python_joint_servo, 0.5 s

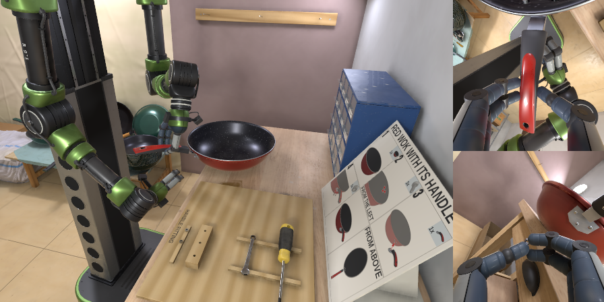R joints 3 -19 74 57 -85 -85, 259 0 853, 20 98 4, 57 -15 81, 0, tips 0 -8 129, 12 8 131, -12 4 129. L joints -45 -8 122 14 -92 -168, 253 -51 1001, -44 0 -90, 66 -67 -32, 22, tips 0 20 144, 12 -19 146, -12 -18 146. Torso joints 753. Base. Camera 699 -742 1439, -29 82 -49, 94 34 2
right.servo_j([0.045, -0.333, 1.298, 0.991, -1.492, -1.491])
right.gripper.move(0.000)
right.move_thumb(0.000, -0.008, 0.129)
right.move_index(0.012, 0.008, 0.131)
right.move_middle(-0.012, 0.004, 0.129)
left.servo_j([-0.790, -0.131, 2.127, 0.240, -1.603, -2.933])
left.gripper.move(0.022)
left.move_thumb(0.000, 0.020, 0.144)
left.move_index(0.012, -0.019, 0.146)
left.move_middle(-0.012, -0.018, 0.146)
torso.move(0.753)
base.move(0.000, 0.000, 0.000)

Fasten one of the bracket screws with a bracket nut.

right.servo_j([0.035, -0.353, 1.171, 1.352, -1.482, -1.260])
right.move_thumb(0.000, -0.005, 0.127)
right.move_index(0.012, 0.004, 0.129)
left.servo_j([-0.790, -0.131, 2.128, 0.238, -1.604, -2.932])
left.gripper.move(0.007)
left.move_thumb(0.000, -0.003, 0.134)
left.move_index(0.012, 0.001, 0.138)
left.move_middle(-0.012, 0.002, 0.138)
